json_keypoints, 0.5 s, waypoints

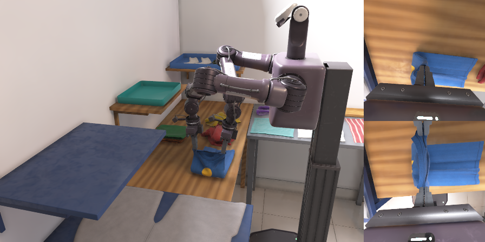R 335 34 917, 17 1 -99, 0 -100 -1, 2. L 477 24 917, -7 1 -100, -1 -100 -1, 2. Base. Camera 135 1336 1624, 27 -88 -39, -96 -28 -3
{"right": {"points": [314.3, 33.2, 1035.4, 334.8, 44.7, 917.2, 334.8, 22.9, 917.1]}, "left": {"points": [485.3, 23.3, 1036.5, 477.1, 13.1, 916.7, 477.3, 35.2, 916.9]}, "base": [0.0, 0.0, 0.000]}

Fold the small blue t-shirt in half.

{"right": {"points": [313.4, 34.8, 1035.3, 334.7, 44.2, 917.1, 334.5, 24.2, 917.2]}, "left": {"points": [485.9, 24.3, 1036.5, 477.7, 11.8, 916.8, 477.8, 37.3, 916.8]}, "base": [-0.1, -104.2, 0.000]}
